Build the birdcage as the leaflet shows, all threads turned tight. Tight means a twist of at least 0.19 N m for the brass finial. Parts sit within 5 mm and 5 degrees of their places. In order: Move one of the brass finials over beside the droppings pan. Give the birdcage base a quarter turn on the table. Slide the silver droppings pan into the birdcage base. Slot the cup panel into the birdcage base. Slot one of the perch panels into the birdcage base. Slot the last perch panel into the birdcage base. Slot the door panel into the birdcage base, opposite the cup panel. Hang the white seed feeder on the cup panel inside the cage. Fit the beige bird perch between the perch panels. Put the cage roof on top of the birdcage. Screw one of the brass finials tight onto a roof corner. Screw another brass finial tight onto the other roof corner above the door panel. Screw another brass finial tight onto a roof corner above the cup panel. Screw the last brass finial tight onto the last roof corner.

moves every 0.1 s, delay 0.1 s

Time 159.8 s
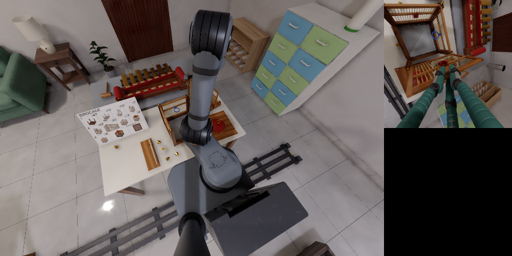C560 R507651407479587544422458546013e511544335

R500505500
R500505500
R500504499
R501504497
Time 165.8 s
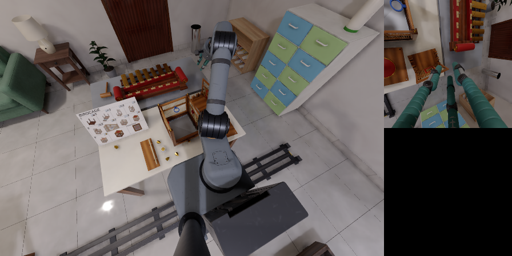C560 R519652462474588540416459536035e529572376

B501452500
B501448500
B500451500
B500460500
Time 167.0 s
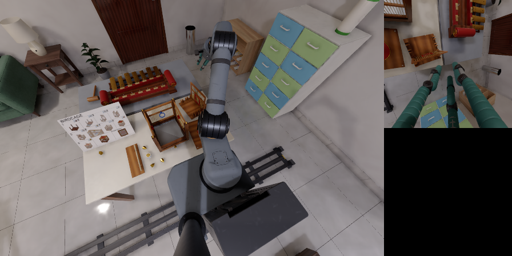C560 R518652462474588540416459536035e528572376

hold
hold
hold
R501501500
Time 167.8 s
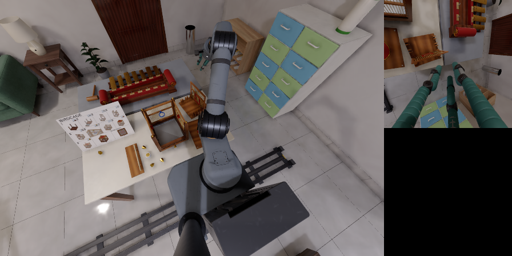C560 R518652462474588540416459536035e528572376

R501525500e500523501
R500528500e500524501
R499525500e500523501
R500523500e500522500
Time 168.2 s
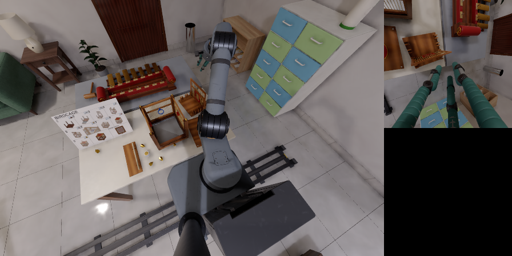C560 R518654461474588540416459536035e528572376

R500521500e500522500
R500521500e500522500
R500521500e500522500
R500521500e500521500
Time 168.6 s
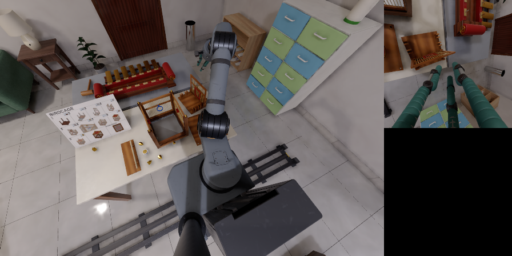C560 R518654462474588540416459536035e528572376

R500521500e500521500
R500522500e500521500
R500521500e500521500
R500520500e500521500
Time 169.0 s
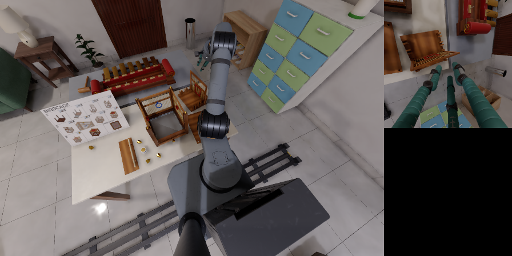C560 R518654462474588540416459536035e528572376

R500520500e500521500
R500521500e500521500
R500520500e500520500
R500515500e500518499
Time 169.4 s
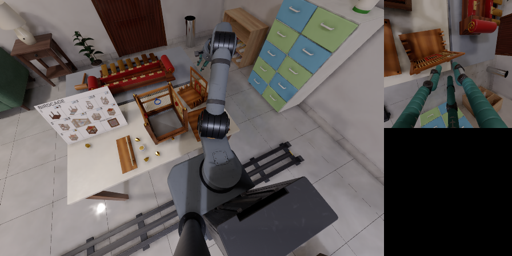C560 R518654462474588540416459536035e528572376

R500509500e500513499
hold
hold
hold
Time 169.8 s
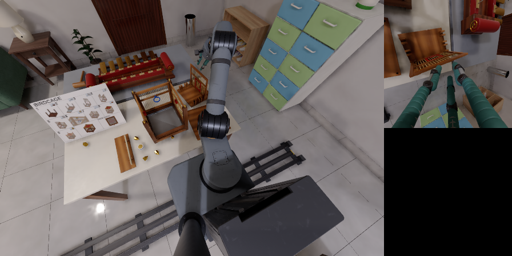C560 R518652462474588540416459536035e528572376

hold
R499503500
R498505500
R495509500
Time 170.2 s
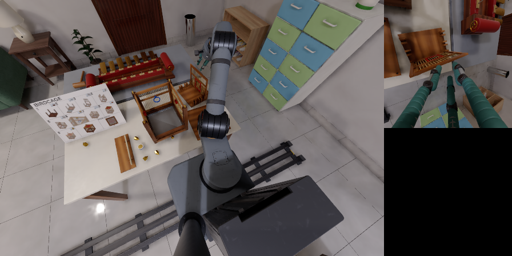C560 R518653462474588540416459536035e528572376

R494511500
R495510500500499500500
R497507500
hold
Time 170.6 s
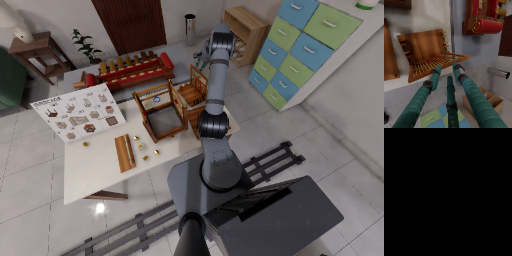C560 R516657462474588540416459535035e527574377

hold
hold
R501502499
R502505498
R503510496
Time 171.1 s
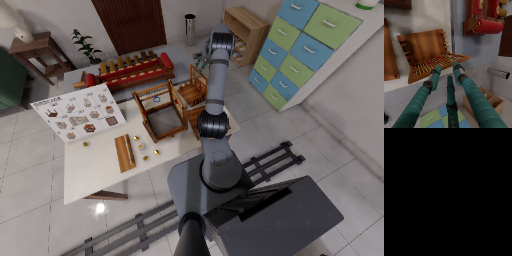C560 R516658461474588540416459535035e527574377

R503514495
R503517496
R501518499
R498518502
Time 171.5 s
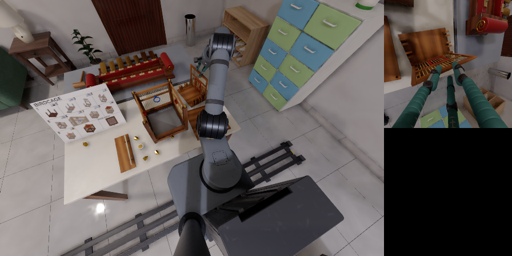C560 R517663460474588540416459535035e528575377

R496516505
R496511505
R498507503
hold
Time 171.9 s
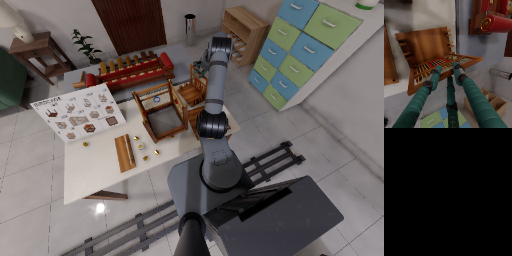C560 R516670461473588540416459535035e527579379

hold
hold
R500500500500500500465
hold
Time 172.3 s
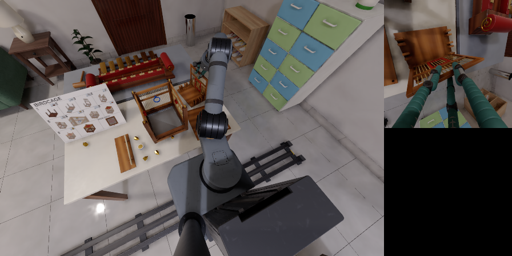C560 R516670461474588540416459535035e527580380

hold
hold
hold
hold
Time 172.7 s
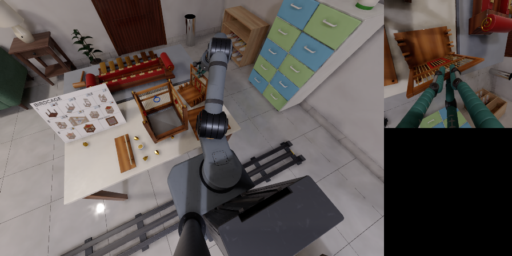C560 R516670461474588540416459535015e527580380

hold
hold
hold
hold
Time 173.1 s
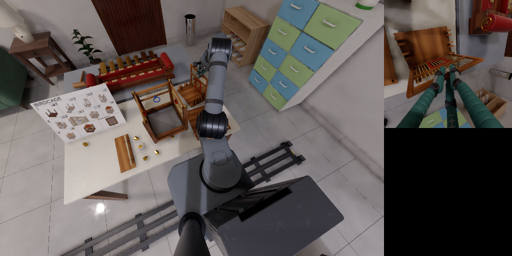C560 R516670461474588540416459535014e527580380

R500495500
R500488500
R500477500
R501467498
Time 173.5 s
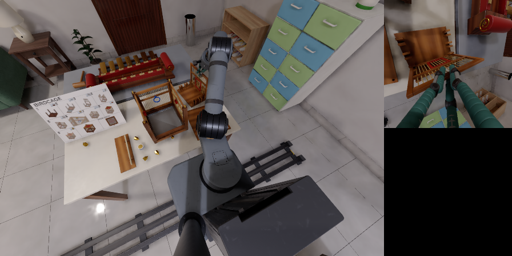C560 R516667461474588540416459535013e527579379

R504457495
R506451492
R509446488
R511441485
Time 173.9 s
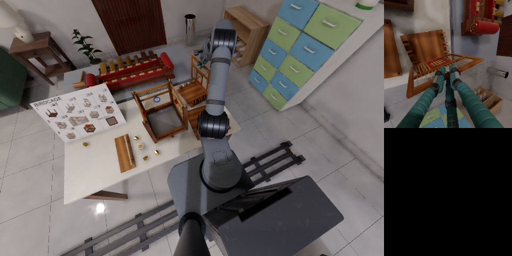C560 R518648459474588540416459535013e528570374

R511440483
R511440483
R511441484
R509443483499498500500
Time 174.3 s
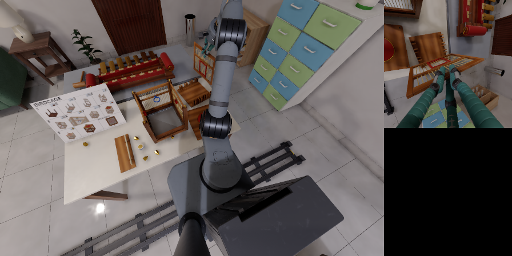C560 R522622452474588540416459535013e530559365

R502452477499495500500
R494462470500490501500
R483475462500485501500
R474486455499480501500
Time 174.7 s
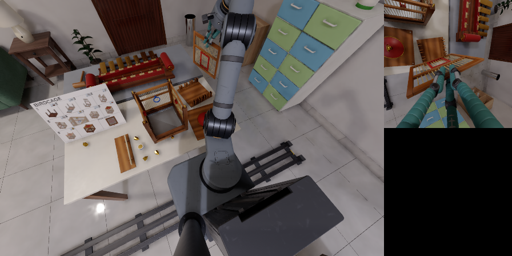C560 R522603441470588537413459526013e533553359

R467496450499477500500
R463500447499475500500
R462502445499474500500
R462502445499474500500
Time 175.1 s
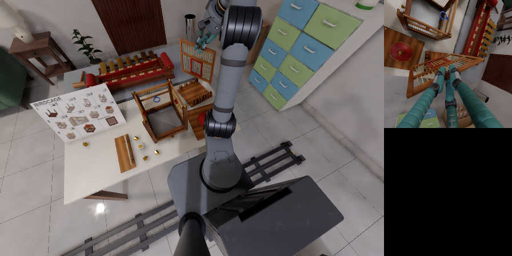C560 R508601419460588526409459496013e530545345

R463502445498473500500
R463501445498473500500
R463501445498474500500
R463502444499474501500
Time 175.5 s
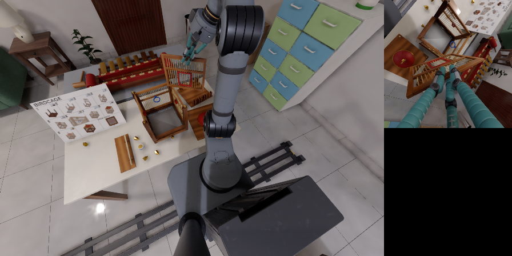C560 R492602396454588509416460463013e526541333

R463502444499473501500
R463501445499473500500
R465501447499475500500
R468501452499477500500
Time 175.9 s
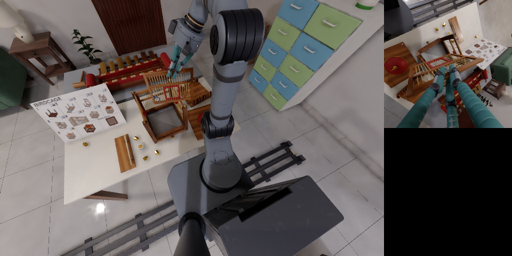C560 R477602373454588491436460434013e522540324

R476501463499482500500
R484501476499488500500
R493500489
R498500497
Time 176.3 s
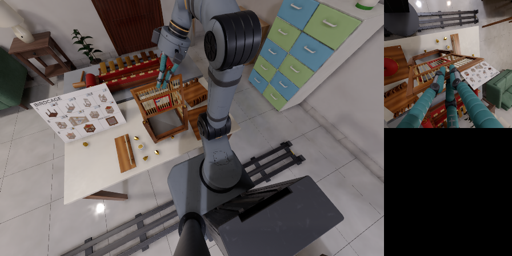C560 R467603359458588480452459422013e519539320

hold
hold
hold
R500500500500499500500
R500501500
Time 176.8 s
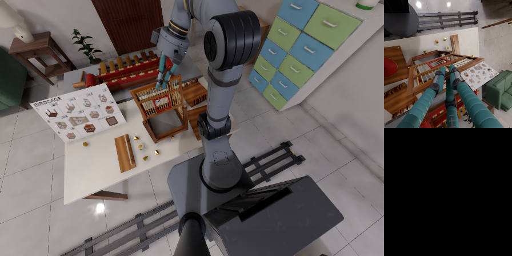C560 R467603359457588480453459422013e519539320

R500503500
R499504499501500500500
R499505499
R500505499501500500500
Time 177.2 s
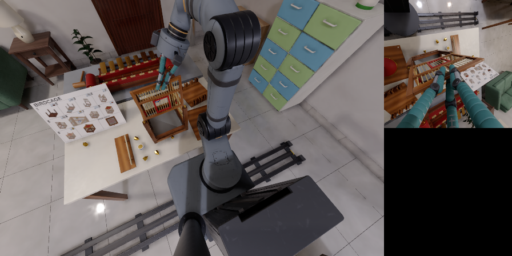C560 R467604359458588480453460421013e519539319

R500505499
R499505500501500500500
R499505500
R500505500
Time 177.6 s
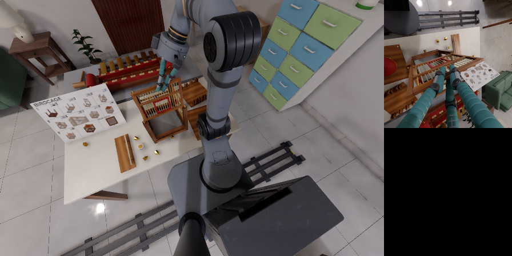C560 R467607359458589481453461421013e519539319

R500505500
R500505500
R499505499
R498504498
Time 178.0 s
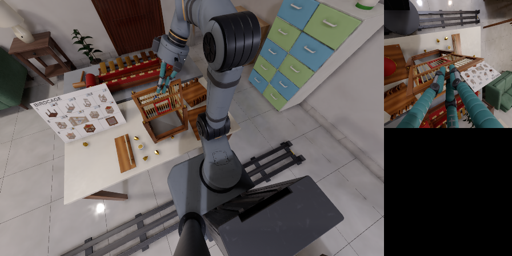C560 R467609359458589481453461421013e519539318

R498504499
R499504500
R499503500
R500502500
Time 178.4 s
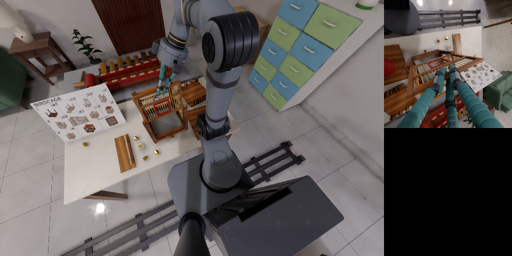C560 R466611359458589481453461421013e518539318

hold
R500500500500500501500
hold
hold
R500503500
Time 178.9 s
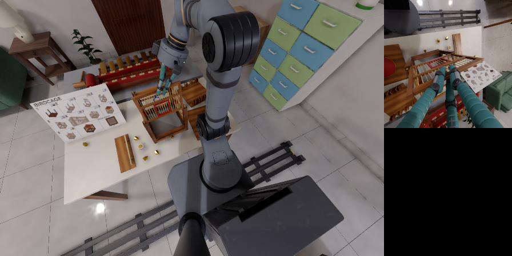C560 R466611359458589481453461421013e518539318

R501507500
R502513501499500502500
R502520501499500502500
R502529501
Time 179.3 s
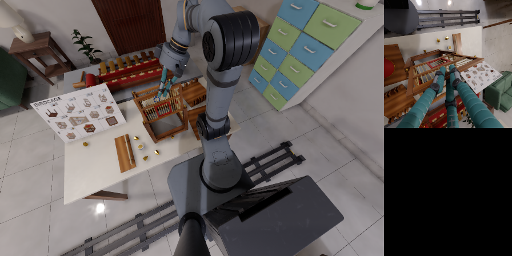C560 R467615359456588480454460421013e518539319

R500537500500500501500
R500544500
R499548500
R499550500
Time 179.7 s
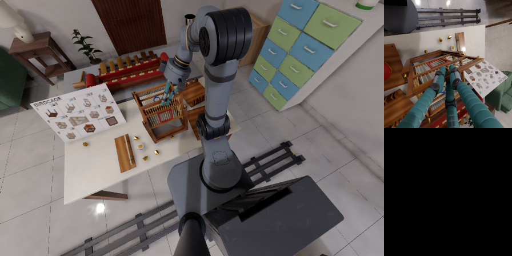C560 R467632359455587480455459421013e516540324

R499549499
R499544499
R499538500
R499526500
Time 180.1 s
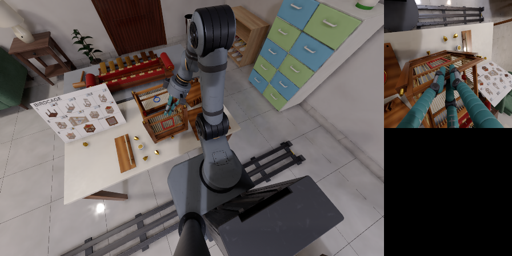C560 R467653359455587480455459421013e512543337

R499516500
R500508499
R500504500500500499518
R499502500
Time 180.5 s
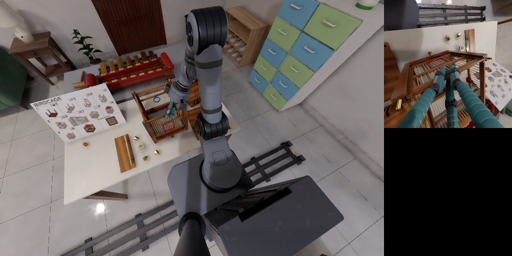C560 R467659359455587480454459421014e509545343

R499501500500500500500
hold
hold
hold
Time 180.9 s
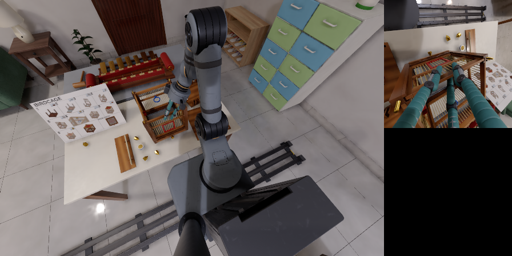C560 R467660359456587480454459421032e509546344

hold
hold
R501499500
R500494500
R500487500500500500524
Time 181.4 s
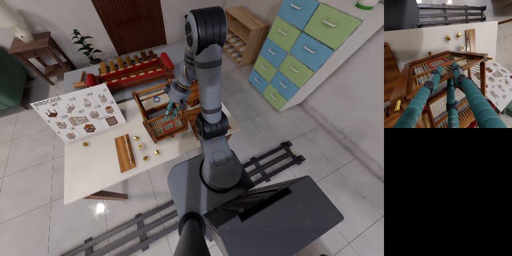C560 R467659359456587480454459421032e509546343

R498476499500499500500
R495468498500496499500
R486466491501488498500
R475469485502480497500
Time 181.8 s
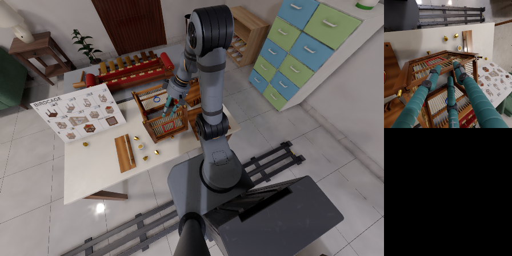C560 R466650359457588480456460420043e511543336

R464476480502473496500
R456482476503468496500
R450489473504465496500
R447494470505464497500
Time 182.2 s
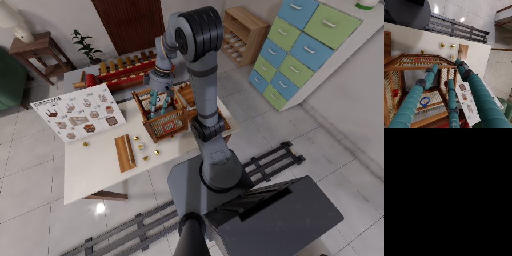C560 R452639351471591470486465407056e501542331

R445498469506463498500
R444500469507463499500
R444501471507463500500
R447503472507463501500
